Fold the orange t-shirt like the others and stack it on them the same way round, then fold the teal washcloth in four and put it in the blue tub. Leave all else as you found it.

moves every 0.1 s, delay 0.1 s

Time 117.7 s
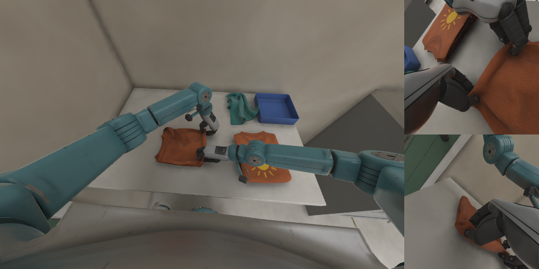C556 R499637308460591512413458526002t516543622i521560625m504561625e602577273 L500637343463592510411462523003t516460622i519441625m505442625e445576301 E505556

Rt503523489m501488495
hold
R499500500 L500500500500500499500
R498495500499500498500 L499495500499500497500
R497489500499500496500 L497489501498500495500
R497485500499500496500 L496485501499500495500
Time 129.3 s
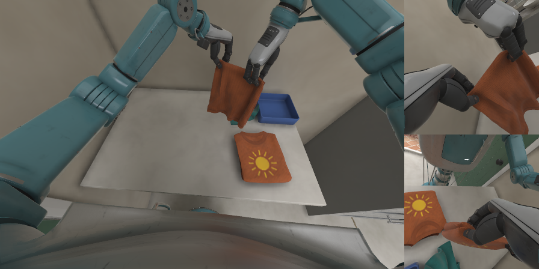C556 R544566347521597515418526449002t516541623i522558625m505558625e585534298 L516565367516598512422520441002t514459622i519442625m505442626e438557310 E505556

R516499514501492498500 L510499504500492499500
R514499513500493498500 L509498504500492499500
R513499512500494498500 L508498504500493500500
R511499511501494499500 L507499504500494500500
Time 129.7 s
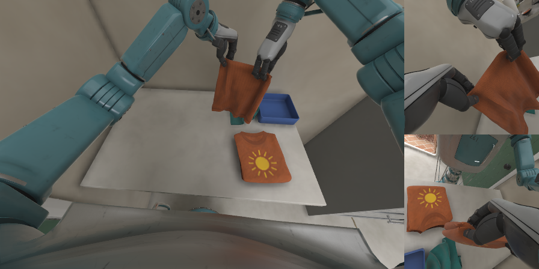C556 R551565353521596517426527439002t516541623i522558625m505558625e577530299 L520565369515598515431521431002t514459622i519442625m505441626e444555310 E505556

R510499510501495499500 L507500503501494499500
R509499509500496499500 L506499502501495499500
R507498507500496499500 L505499502500496500500
R504499504
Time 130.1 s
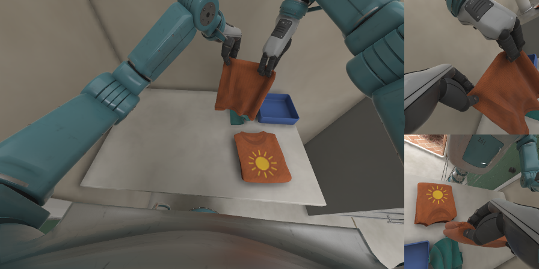C556 R555564357520596519430528434002t516541623i522558625m505558625e570526301 L523564371514598516436521426002t514459622i519442625m505441626e447554310 E505556

L501500500500499500500
L500500500
hold
hold
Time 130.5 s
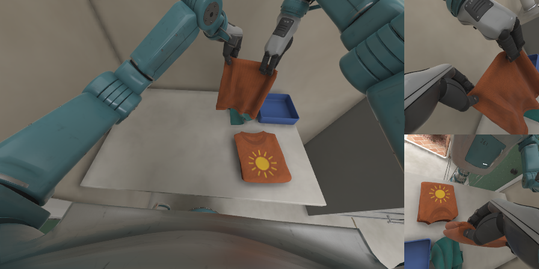C556 R556564358521596520431529433002t516541623i522558625m505558625e569526301 L523564371514598516438521425002t514459622i519442625m505441626e447554310 E505556

hold
hold
hold
hold
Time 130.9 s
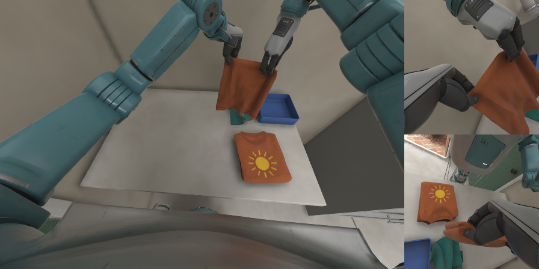C556 R556564358521596520431529433002t516541623i522558625m505558625e569526301 L523564371514598516437521425002t514459622i519442625m505441626e447554310 E505556

hold
hold
hold
hold
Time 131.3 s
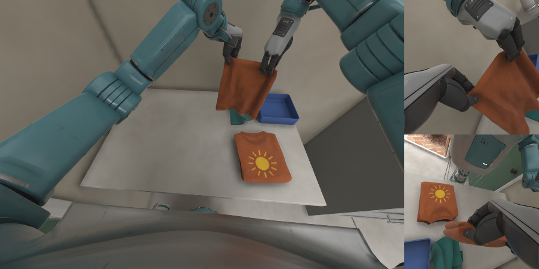C556 R556564358521596520431529433002t516541623i522558625m505558625e569526301 L523564371514598516437521425002t514459622i519442625m505441626e447554310 E505556

hold
hold
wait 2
B498497503
B495489508
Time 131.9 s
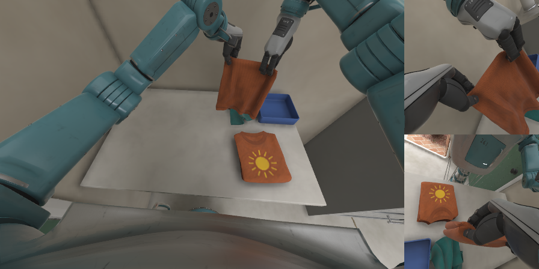C556 R556564358521596520431529433002t516541623i522558625m505558625e569526301 L523564371514598516437521425002t514459622i519442625m505441626e447554310 E505556

B491478516
B487468523
B483459530
B480452536
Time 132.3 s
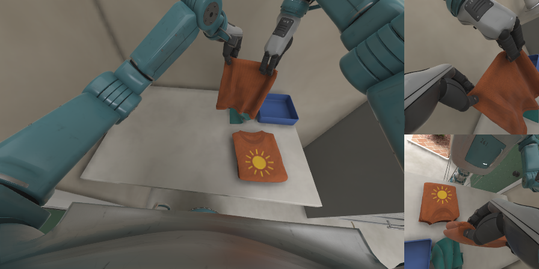C556 R556564358521596520431529433002t516541623i522558625m505558625e571526300 L523564371514598516437521425002t514459622i519442625m505441626e448554308 E505556

B478446540
B476442543
B475439544
B476439545
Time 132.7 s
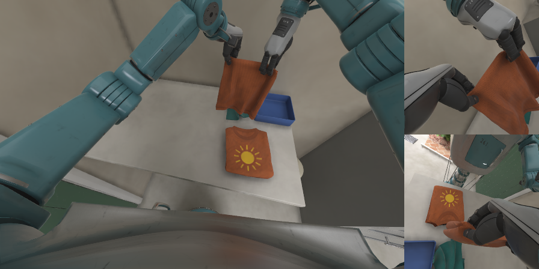C556 R556564358521596520431529433002t516541623i522558625m505558625e569526301 L523564371514598516437521425002t513459622i519442625m505441626e447554310 E505556

B477441544
B478444541
B479449538
B481455533
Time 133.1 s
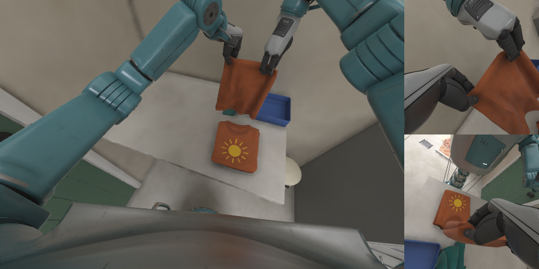C556 R556564358521596520431529433002t516541623i522558625m505558625e571526300 L523564371514598516437521425002t513459622i519442625m505441626e448554308 E505556

B485464527
B489473520
B493483513
B497493506
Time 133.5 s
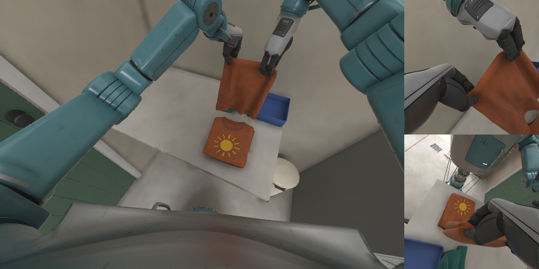C556 R556564358521596520431529433002t516541623i522558625m505558625e569526301 L523564371514598516437521425002t513459622i519442625m505441626e447554310 E505556

hold
R499500501
hold
hold
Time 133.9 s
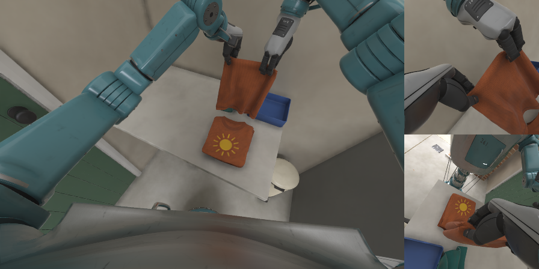C556 R556564358521596520431529433002t516541623i522558625m505558625e569526301 L524564371514598516437521425002t513459622i519442625m505441626e447554310 E505556

hold
hold
hold
hold
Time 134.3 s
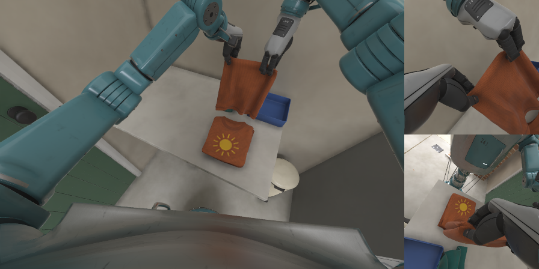C556 R556564358521596520431529433002t516541623i522558625m505558625e569526301 L523564371514598516437521425002t513459622i519442625m505441626e447554310 E505556

hold
hold
hold
hold
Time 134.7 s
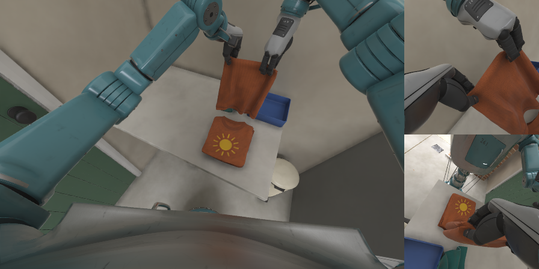C556 R556564358521596520431529433002t516541623i522558625m505558625e569526301 L523564371514598516437521425002t513459622i519442625m505441626e447554310 E505556

hold
hold
R501505501501500499500 L501505501
R502510503502500498500 L502510503
R502513503502500498500 L502513504501500500500
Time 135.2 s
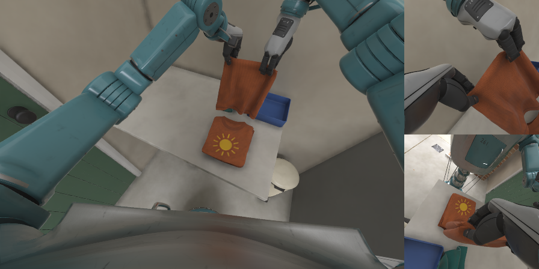C556 R556565358521596520432530433002t516541623i522558625m505558625e570527301 L524565371514598516437521425002t513459622i519442625m505441626e447555310 E505556

R502513503502500498500 L502513503
R501513502502500498500 L501513502501500499500
R501514501502500497500 L501514502
R501515501503500497500 L501515502501500499500
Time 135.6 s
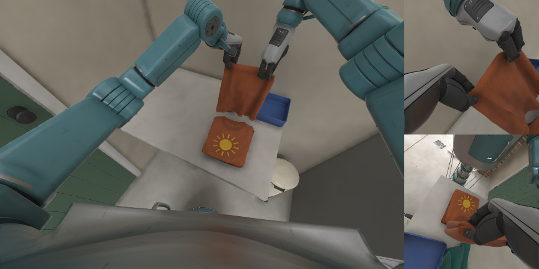C556 R557571360524594523433534434002t516541623i522558625m505558625e573530301 L525570372514597517437522425002t513459622i519442625m505441626e447558309 E505556

R501515501503500497500 L501515501
R501515499503500498500 L501515500501500499500
R500515498503500498500 L500514498
R499514494502500498500 L498514494
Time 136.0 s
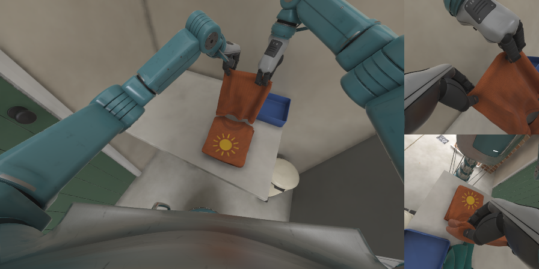C556 R558578360529592528434540436002t516541623i522558625m505558625e579536300 L525578373515597518438524426002t513459622i519442625m505441626e446563307 E505556

R496514490501500498500 L496514490501500499500
R494514485501501499500 L494514486
R493513483502500499500 L493513483
R493513482501500499500 L493513483501500500500
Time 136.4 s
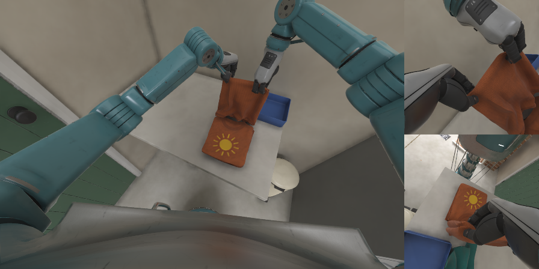C556 R556583356531590529435543437002t516541623i522558625m505557625e584540298 L524583369517597519438526426002t513459622i519442625m505441626e443568306 E505556

R493513483501500499500e514506494 L493513483
R494513483e513506494 L493514483
R494513482500500499500 L493514483500500499500
R494514482500500499500 L493513483
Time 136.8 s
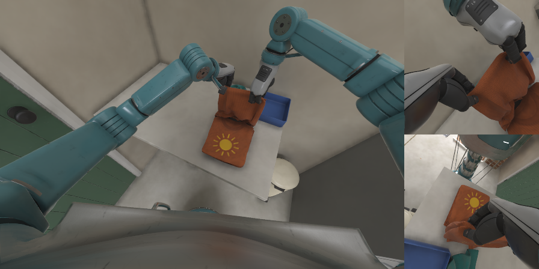C556 R553589348533589531436545438002t517541623i522558625m505557625e591545294 L521589361517596521438527426002t513459622i519442625m505441626e436576301 E505556

R493514483501500499500 L493513482
R493514483501500499500 L493514483501500500500
R493515482 L493515483501500499500
R493515482501500499500 L493515483
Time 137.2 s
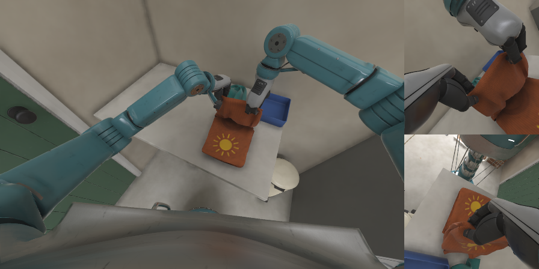C556 R550594341534588533437547439001t517541623i522557625m505557625e594548292 L518594354518596521438528427002t513459622i519442625m505441626e432581298 E505556

R494514484 L493514484
R497509490 L496509490500500500500
hold
hold
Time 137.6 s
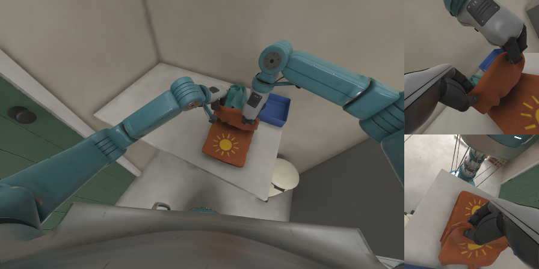C556 R548600335535587534437549439001t517541623i522557625m505557625e596551290 L516600348518596522438529427002t513459622i519442625m505441626e428586294 E505556

L500500500
R500500500
hold
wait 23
R497506493 L497506493501500499500
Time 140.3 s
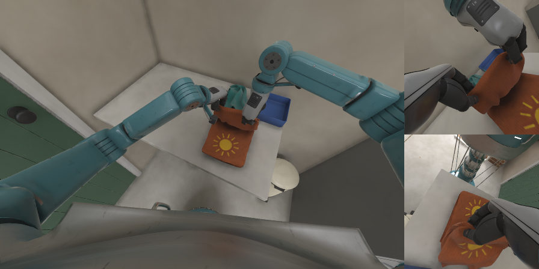C556 R548600335535588533437548439001t517541623i522557625m505557625e596551290 L516600348518596522438529427002t513459622i519442625m505441626e428586294 E505556

R495513486501500499500 L494513486e488508490
R494515483 L493515483501500499500
R493514483501500499500 L493514483
R493515483 L493514484
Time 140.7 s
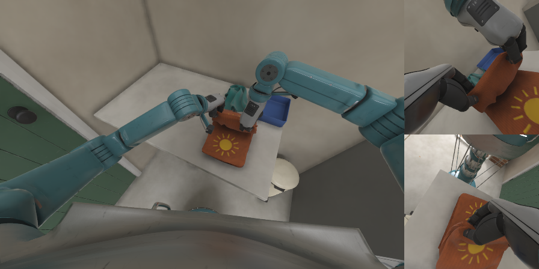C556 R546605330536587535437550440001t517541623i522557625m505557625e597554289 L513605343520595523439530427002t513459622i519442625m505441626e424589291 E505556

R494514484 L493514484501500500500
R494513484 L494513484
R494512484500500499500 L494512484
R494511484 L494512484500500499500
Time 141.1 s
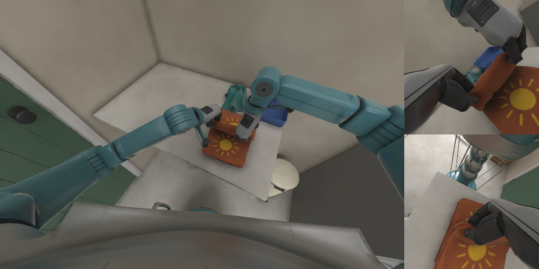C556 R543611323536586535438550440001t517541623i522557625m505557625e598557287 L511610336520595524439531428002t513459622i519442625m505441626e420593285 E505556

R494511485 L494512485
R495511486501500500500 L494511486
R495511486 L494510486
R495510486 L495510486
